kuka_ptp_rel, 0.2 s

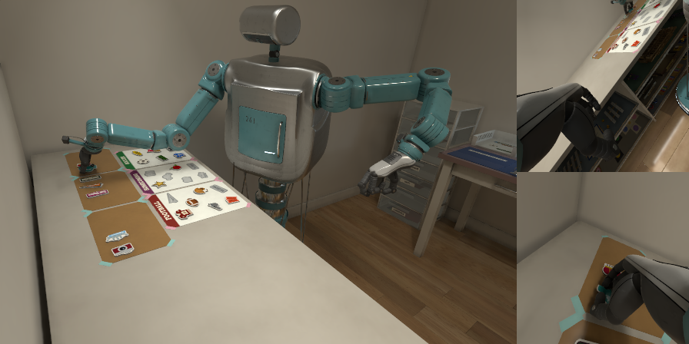R joints 42 13 20 72 -38 -96 99, 520 -550 -1, 29 -13 -95, -56 -83 -5, 4, tips 18 32 104, 19 59 105, 6 45 63. L joints 79 125 -87 124 125 -47 -59, 273 459 132, 0 0 -100, -77 64 0, 28, tips 16 -17 107, 16 -76 107, 6 -44 75. Torso joints 261. Base. Camera 1115 546 535, -80 -44 -41, -51 86 7

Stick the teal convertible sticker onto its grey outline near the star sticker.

R: PTP_REL {A1 -5.17, A2 -0.28, A3 -0.83, A4 6.68, A5 2.26, A6 3.51, A7 5.89}
R: GRIP(0.0)
R: SET_thumb({thumb_x -0.6, thumb_y 1.6, thumb_z 0.8})
R: SET_index({index_x -0.8, index_y -0.7, index_z 1.6})
L: PTP_REL {A1 0.04, A2 0.15, A3 0.21, A4 0.10, A5 0.07, A6 -0.14, A7 0.07}
L: GRIP(28.3)
SET_torso({t1 -1.0})
